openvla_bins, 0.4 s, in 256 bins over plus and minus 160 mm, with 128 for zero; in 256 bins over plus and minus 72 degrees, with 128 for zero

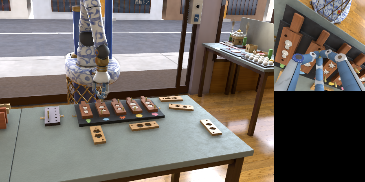R -193 30 1477, -6 92 38, 95 -6 30, 2, tips 0 -8 145, 9 5 146, -8 4 146. Base. Camera 664, 5 -93 -37

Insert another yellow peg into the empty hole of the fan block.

127 135 130 132 129 125 1 128 128 128 127 129 128 128 128 128 128 128 128
